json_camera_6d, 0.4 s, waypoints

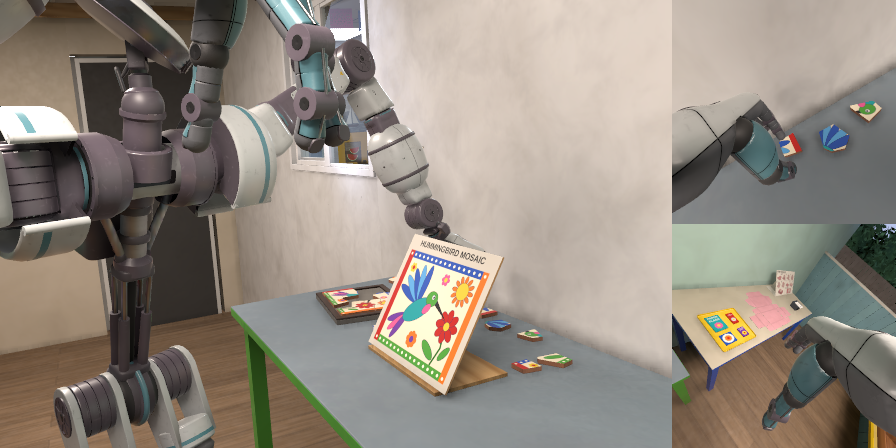R -61 -71 410, 7 99 16, 75 6 -66, 119, tips 21 -14 152, 30 130 154, 6 130 155. L 379 180 1562, 10 99 4, -94 11 -33, 28, tips 21 -24 153, 22 -92 155, 8 -54 93. Base. Camera 538, -6 -99 -16
{"right": {"position": [-0.061, -0.071, 0.410], "rotation": [0.661, -0.163, 0.732, 0.747, 0.057, -0.662], "gripper": 0.119, "thumb": [0.021, -0.014, 0.152], "index": [0.030, 0.130, 0.154], "middle": [0.006, 0.130, 0.155]}, "left": {"position": [0.379, 0.180, 1.562], "rotation": [0.329, 0.007, -0.944, -0.939, 0.111, -0.326], "gripper": 0.028, "thumb": [0.021, -0.024, 0.153], "index": [0.022, -0.092, 0.155], "middle": [0.008, -0.054, 0.093]}, "base": [0.000, 0.000, 0.000]}

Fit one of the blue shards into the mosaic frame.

{"right": {"position": [-0.061, -0.071, 0.410], "rotation": [0.661, -0.165, 0.732, 0.748, 0.057, -0.662], "gripper": 0.119, "thumb": [0.021, -0.014, 0.152], "index": [0.030, 0.130, 0.154], "middle": [0.006, 0.130, 0.155]}, "left": {"position": [0.421, 0.204, 1.489], "rotation": [0.286, 0.024, -0.958, -0.954, 0.103, -0.282], "gripper": 0.028, "thumb": [0.021, -0.024, 0.153], "index": [0.022, -0.091, 0.155], "middle": [0.008, -0.055, 0.093]}, "base": [0.000, 0.000, 0.000]}
